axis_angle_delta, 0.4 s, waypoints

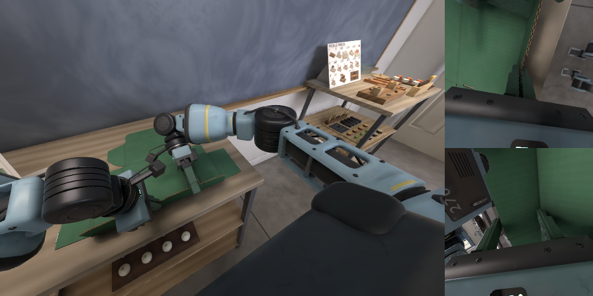R 438 -88 43, -80 1 -59, 59 0 -80, 65. L 440 21 51, 26 -26 -93, -96 2 -27, 3. Base. Camera 186 -41 431, 64 -37 -68, -50 -87 0

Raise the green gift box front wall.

right position: 0.9 -0.4 4.3; rotation: 0.14 -0.99 -0.06 12.2; gripper: 2.8
left position: 0.1 0.0 -0.1; rotation: -0.22 0.76 0.61 1.0; gripper: 0.1
base: 0.0 0.0 0.0
